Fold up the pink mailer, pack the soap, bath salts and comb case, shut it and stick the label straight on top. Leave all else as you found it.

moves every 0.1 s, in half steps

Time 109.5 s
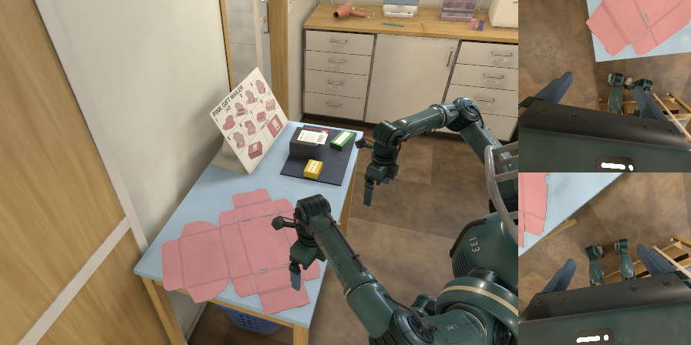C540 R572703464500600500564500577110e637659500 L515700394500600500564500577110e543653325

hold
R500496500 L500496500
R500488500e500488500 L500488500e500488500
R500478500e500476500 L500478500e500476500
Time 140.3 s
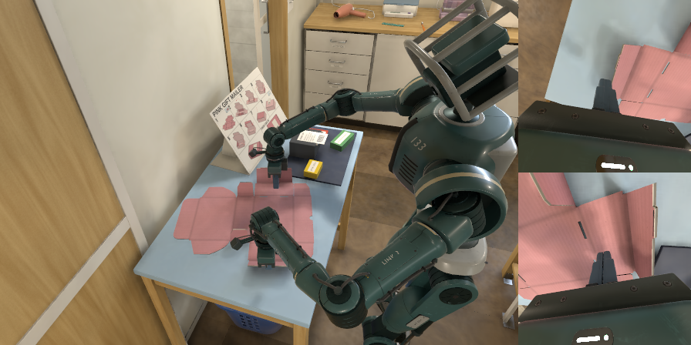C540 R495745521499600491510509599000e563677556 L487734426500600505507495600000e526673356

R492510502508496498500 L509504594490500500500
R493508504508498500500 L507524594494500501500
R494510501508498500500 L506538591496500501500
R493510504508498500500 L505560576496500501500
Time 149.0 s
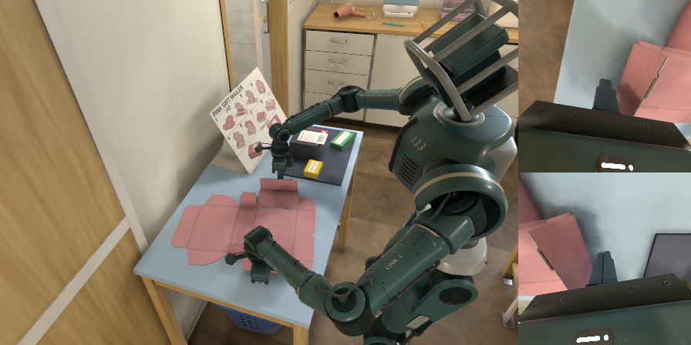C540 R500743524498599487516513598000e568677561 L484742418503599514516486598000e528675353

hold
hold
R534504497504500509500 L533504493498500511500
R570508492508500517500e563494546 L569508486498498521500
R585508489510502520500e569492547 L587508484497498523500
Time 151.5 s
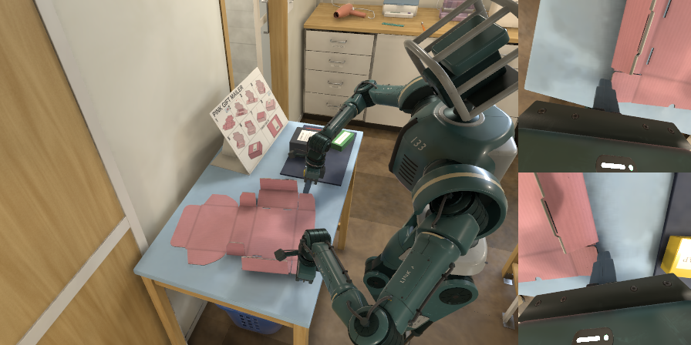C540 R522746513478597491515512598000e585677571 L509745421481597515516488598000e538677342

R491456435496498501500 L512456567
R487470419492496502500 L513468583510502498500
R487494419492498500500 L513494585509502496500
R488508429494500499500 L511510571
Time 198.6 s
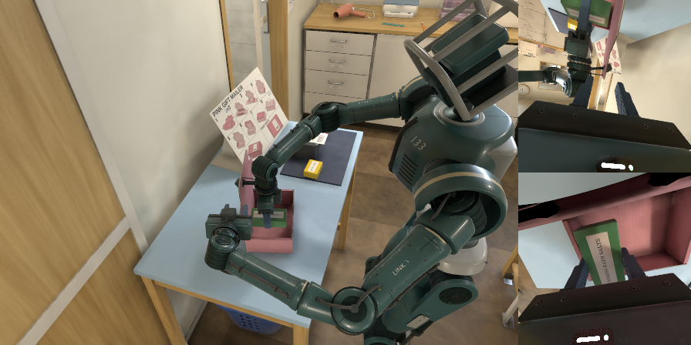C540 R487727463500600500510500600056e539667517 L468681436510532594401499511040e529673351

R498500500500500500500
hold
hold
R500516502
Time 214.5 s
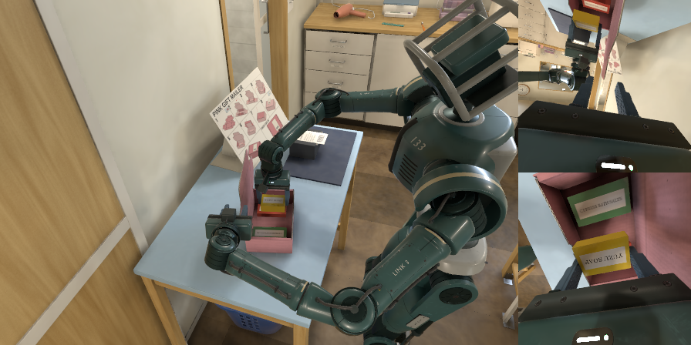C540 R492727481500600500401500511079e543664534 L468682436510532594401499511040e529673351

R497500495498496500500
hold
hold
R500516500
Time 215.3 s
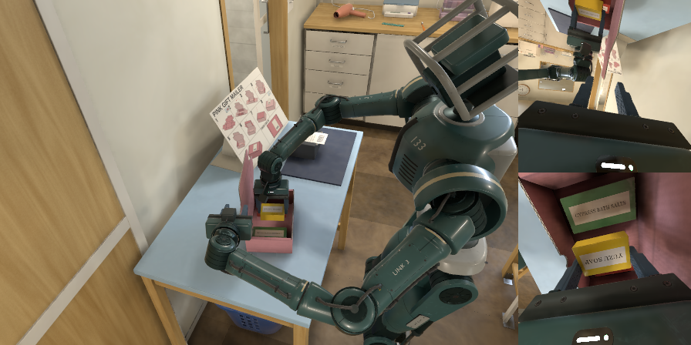C540 R491738480500600500400500510079e544670532 L468681436510532594401499511040e529673351

R500558502
R500542500
R500530500500500500510
R500516500500500500509
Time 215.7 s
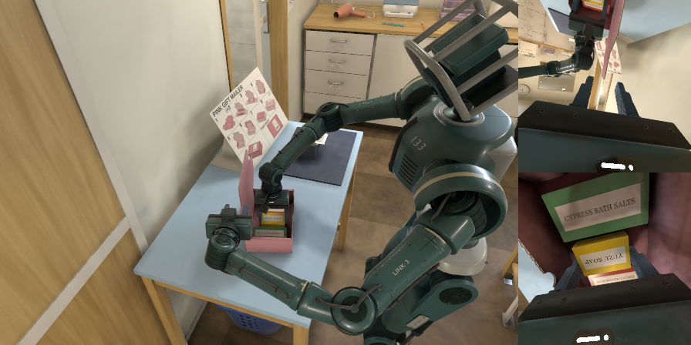C540 R491748480500600500400500510082e545675530 L468681436510532594401499511040e529673351

R500506500
hold
hold
hold
R500476500
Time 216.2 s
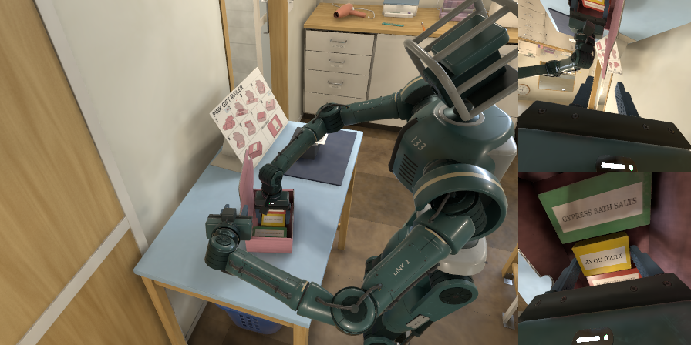C540 R491749480500600500400500510088e545675529 L468681436510532594401499511040e529673351

R500450500e495470513
R500422500e491456518
R502408508498500500460
R502410538486500501460 L501500506
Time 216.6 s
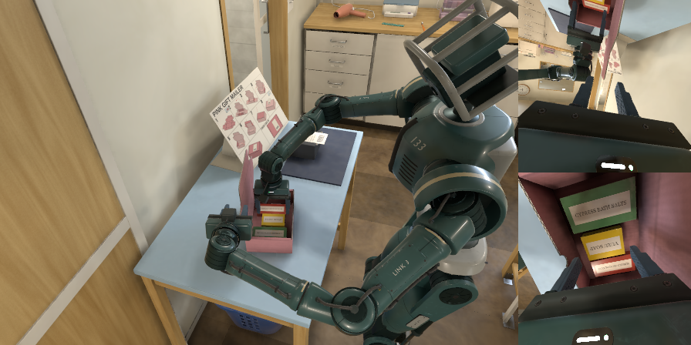C540 R491733481499600499400499510083e544667534 L468682436510532594401499511040e529673351

R506424570474500501460 L500502512502500500500
R508430590466500503466 L501504516
R509430592464500503500 L501504516
R508430588464500501500 L501504514500498498500
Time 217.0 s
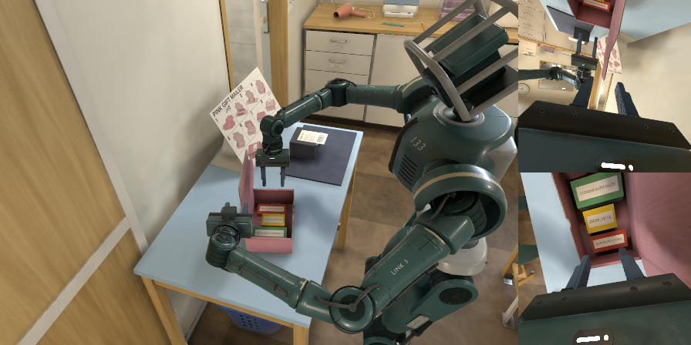C540 R493717498497597476400499510047e556664554 L468682439510531594401499511040e529674352

R505432585465500501500e558482562 L501504514
R497434584466500503500 L501504514
R483440575468500502500 L501504514
R452458557474500501500 L500504512502500500500
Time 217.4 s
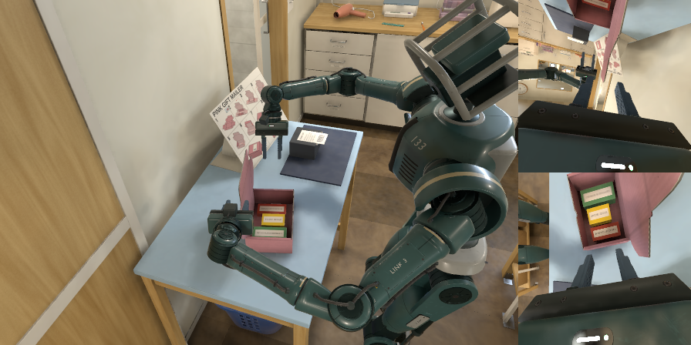C540 R492702516495588453401500510040e566661564 L468683442509531594400500510040e528675353

R421476534478500502500 L498504513
R418488519484500501500 L498504511
R435494509490500500500 L500502508
R464498503
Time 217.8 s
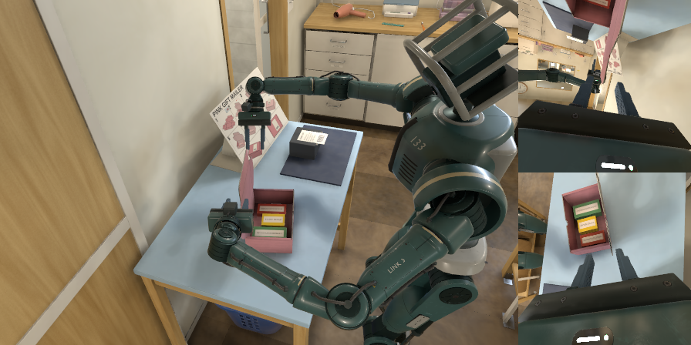C540 R477699522494581441400500510040e554660554 L468684444509530595400500510040e528675355

hold
hold
hold
hold
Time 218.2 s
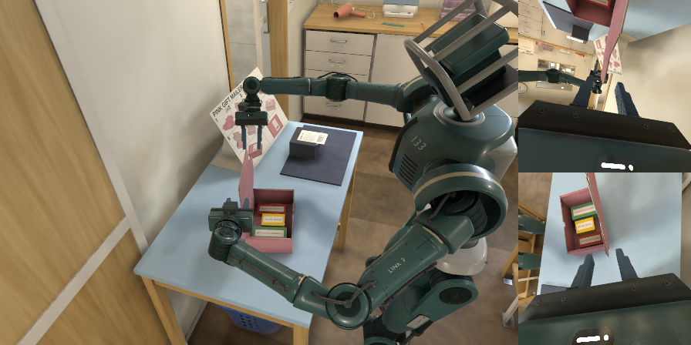C540 R475699522494581441400500510040e553660552 L468683445509530595400500510040e528675355

hold
R498514490500500500490 L500504512500500500490
R498528480 L503510526
R497536474 L503514536
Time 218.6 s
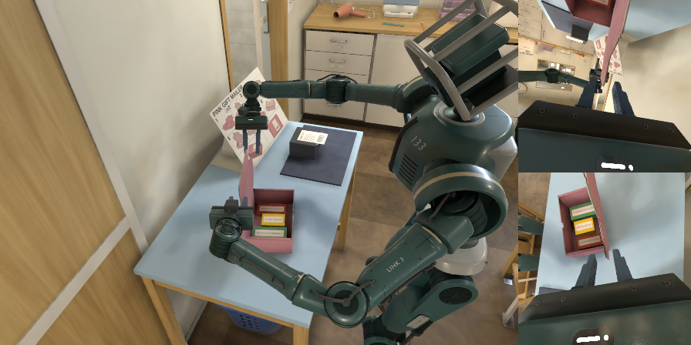C540 R475703519494581441400500510030e553661551 L469685448509530595400500510030e527676356

R496538472 L504512538
R498540470 L504512540
R498540470 L506512540
R497532476 L502512530e493500514
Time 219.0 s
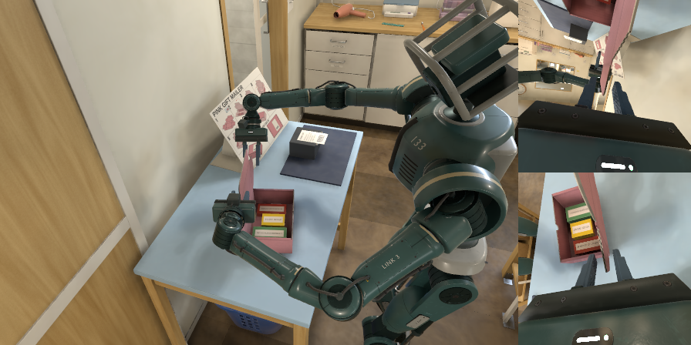C540 R474711513494581441400500510030e552666549 L470687457510530595400500510030e526678361

R499522484500500500470e499504496 L502508522500500500470
R500512492 L500502510
hold
hold
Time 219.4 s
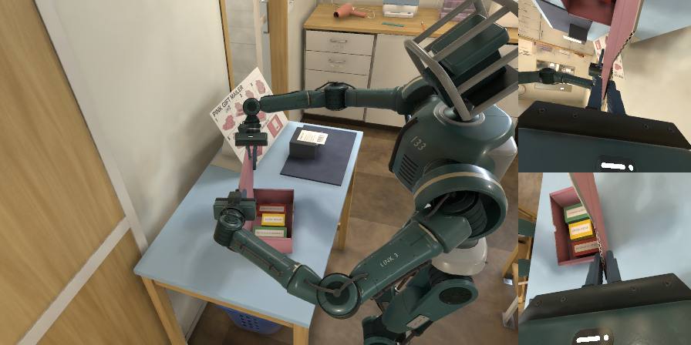C540 R474713511494581441400500510004e552666548 L470688459509530595400500510006e525677362

L500500500
hold
L502500500500500502500
L504500499501500514500
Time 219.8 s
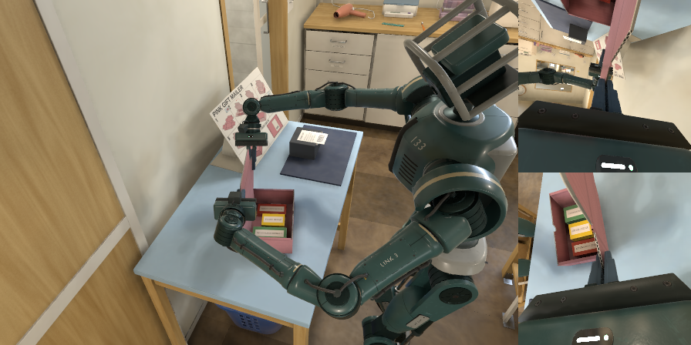C540 R474713512494581441400500510002e552666549 L470688459509530595400499510002e525678362

L508502500502500530500
L514504499504500548500
R500500500500500500500 L518506498506500560500
L518510498506500568500
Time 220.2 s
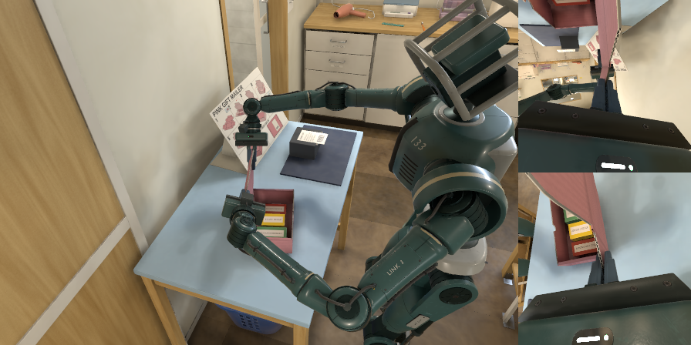C540 R474713512493581442400499510002e552667549 L473689458497528596408462508002e529681356

L518512498506502570500
L516516499506502570500
L514518499506502570500
L514520499506502568500
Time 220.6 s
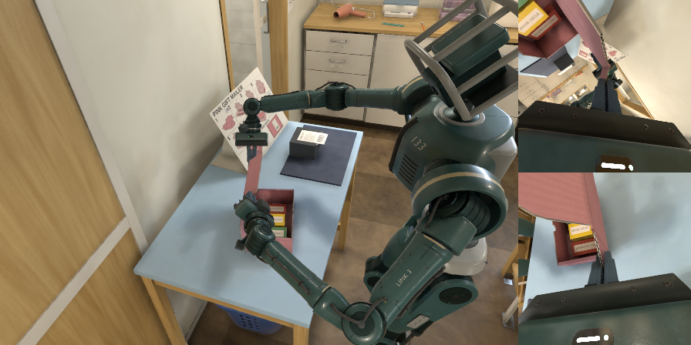C540 R474713512493581442400499510002e552667549 L476691458485518597440420505002e537689352

L512524500506502568500e539548502
L510526500505502566500
L508528500505502566500
L506530501503502567500
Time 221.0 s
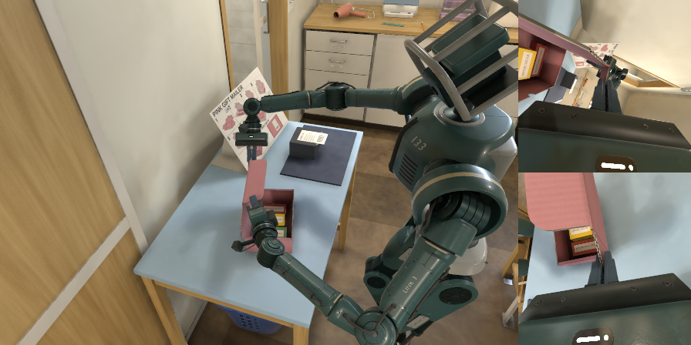C540 R474713511493581441400499510002e552667549 L478695458479502598487401500002e546701355

L504532501503502567500
L500532502503502565500
L498532502503502565500
L496534503503502565500
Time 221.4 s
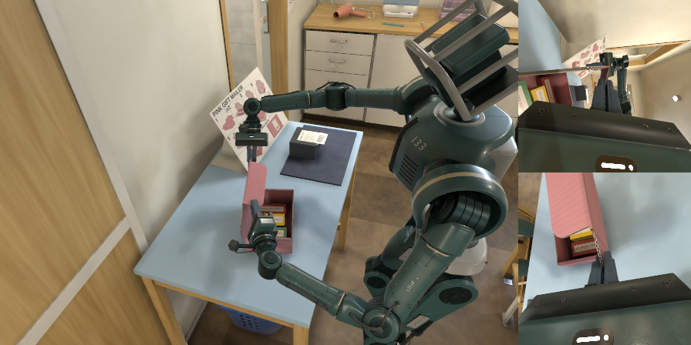C540 R474713511493581441400499510002e552667549 L477698457481487597538408495002e553712367

L495534503503500565500
L493532506503500565500
L491532506505500562500
L491528506502500551500
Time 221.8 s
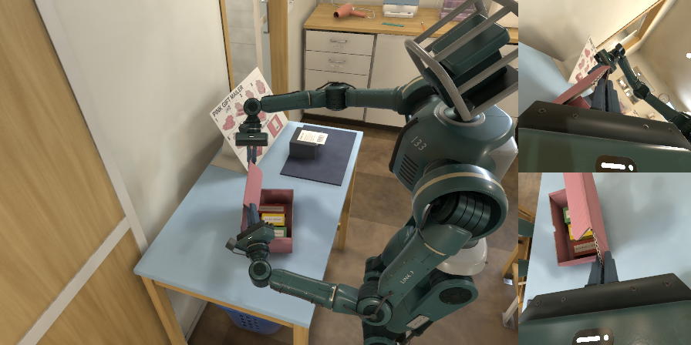C540 R474713511493581441401499510002e552667549 L475701457490475596578437491002e552715379

L495524505500500531500
L503518504497502495500e501498494
L509512504494502458500e516504468
L515504501490502433500e522502449
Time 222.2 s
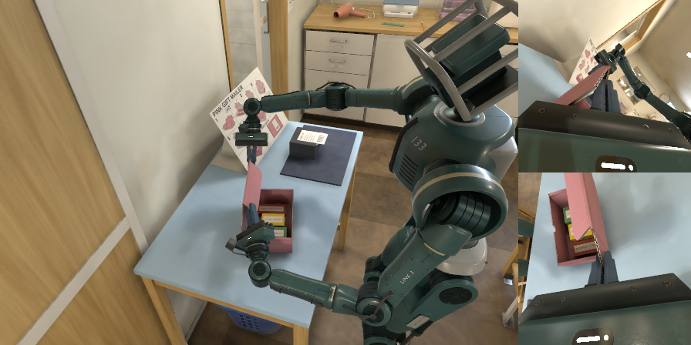C540 R474713511493581442401499510002e552667549 L475701458487477596571430492002e552715379

L516500501489502418514e517492435
L514494497489502415500
L510486490491502414518
L510476469491500418500
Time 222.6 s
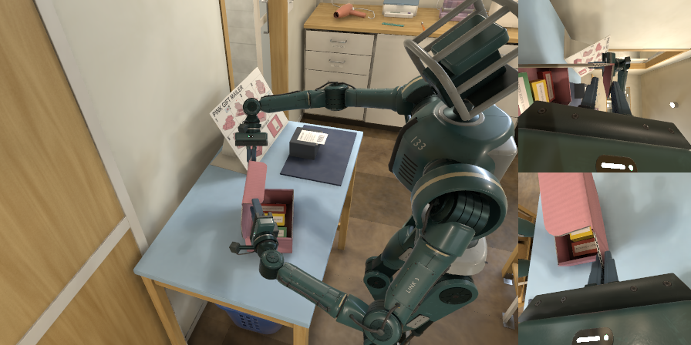C540 R474713512494581441401500510002e552667549 L478698456479495598516401498024e553711364

L512474447493500424506
L511470426494500430500e493426404
L512466418493500436510e496420409
L503464426491504445500e489426435
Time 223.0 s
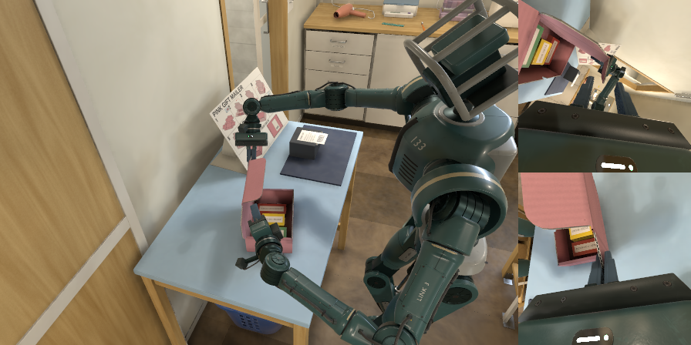C540 R474713512494581441401500510002e552667549 L481692441481511597466406504040e552696344

L495468444490512459500e479442468
L490476463487522486500
L492488479485530515500
L493500495484538540500
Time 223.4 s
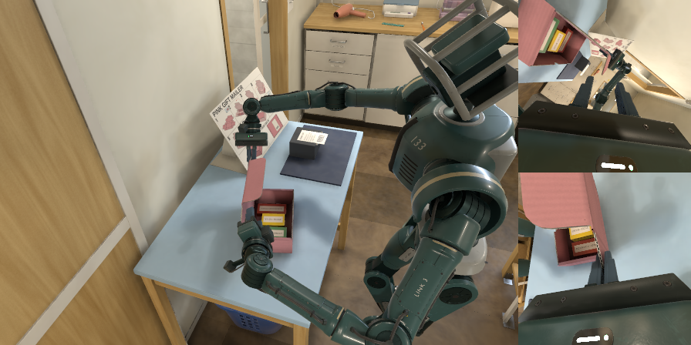C540 R474713512494581441400500510002e552666549 L479688433498523597466408521040e546687341

L490508502483544557500
L489512506483548565500
L489512506483548567500
L489512504483548567500
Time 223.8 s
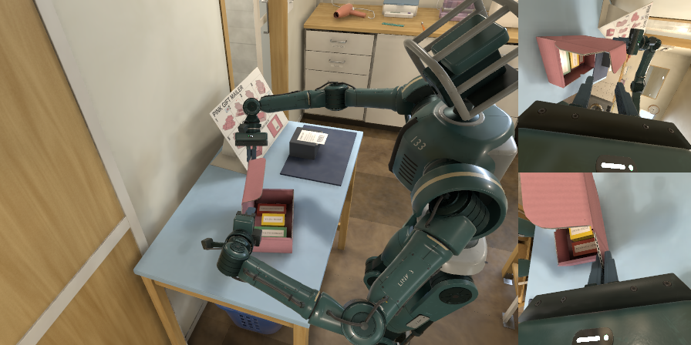C540 R474713512494581441400500510002e552666549 L477690434517539591522409535040e535685351

L488514502483548567500
L486514503483548567500
L484514503483546565500
L482512502483548567500
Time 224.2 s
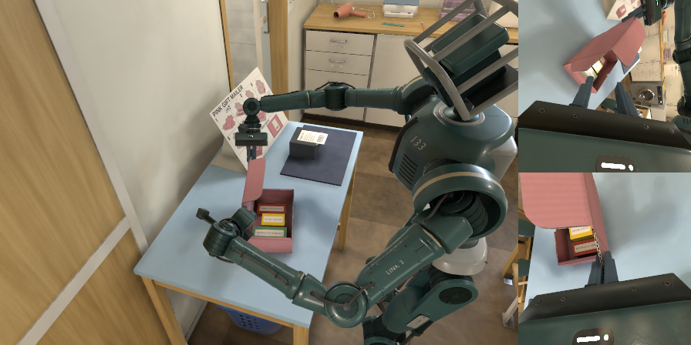C540 R474713512494581441400500510002e552666549 L473693435522560577574438527040e527680359

L480512502485548566500
L478512502485548566500e484474511
L478512502483546565500
L480510500485540558500
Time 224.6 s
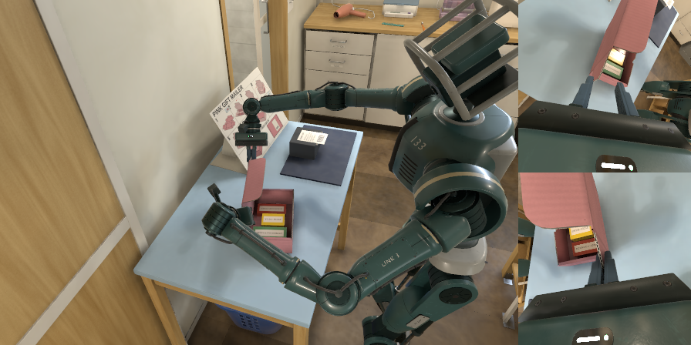C540 R474713512494581441400500510002e552666549 L469696436512577562599484501040e523675362

L484510503489532545490
L492518510493518526500
L500528520
L504540528
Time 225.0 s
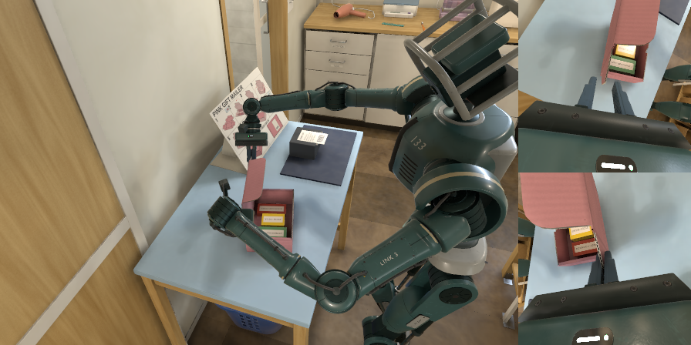C540 R474713512494581441400500510002e552666549 L468700439506581558600500490030e523675364

L504544532
L505546534
L504544532
L503536526
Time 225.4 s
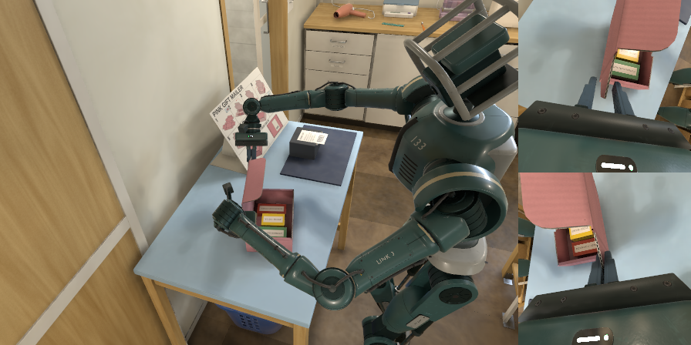C540 R474713512494581441400500510002e552666549 L468710446506581558600499490030e523680368

L501526516
L502514510
hold
hold
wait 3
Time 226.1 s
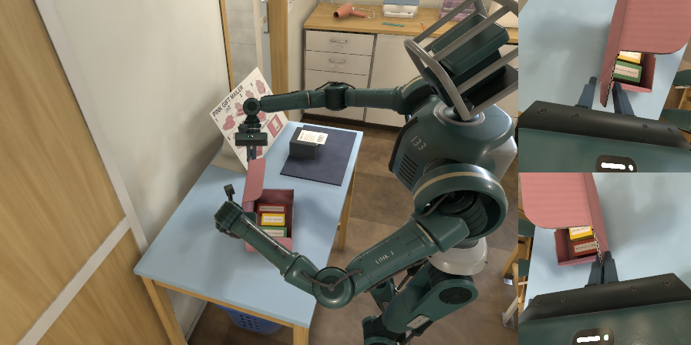C540 R474713512494581441400500510002e552666549 L469713447506581558600499491030e524681370

L498498498
hold
hold
hold
L500500500500500500470
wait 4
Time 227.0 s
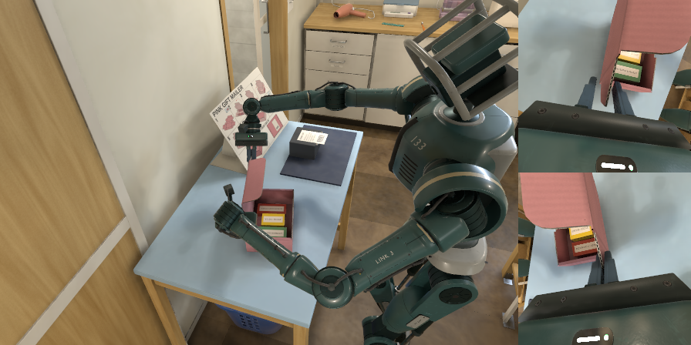C540 R474713512494581441400500510002e552666549 L468712447506581558600499491030e523681370

hold
hold
hold
hold
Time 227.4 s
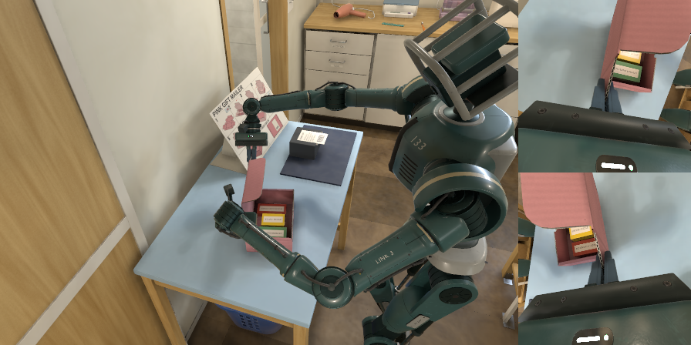C540 R474713512494581441401500510002e552666549 L468712447506581558600500490003e523681370

hold
R502500498500506500500 L502500500500494500500
R504502497500518500500 L504500499500482500500
R505502497500532500500 L506500501500468500500
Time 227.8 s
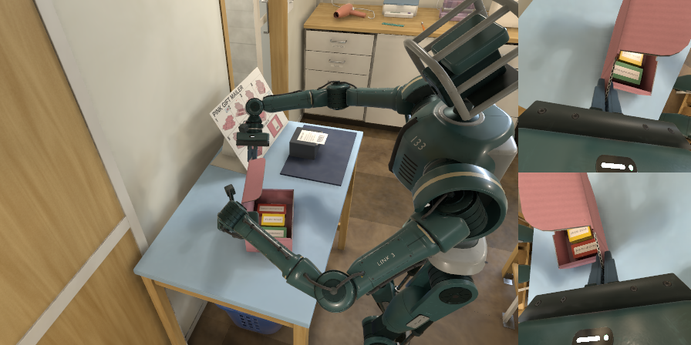C540 R474713511488581442402500519002e554667551 L469712447500581558600500500003e524682368

R509502496500546500500 L509500502500454500500
R511502496500556500500 L511500504500444500500
R513502493502556500500 L511500504500442500500
R511502494502556498500 L509498506500444500500
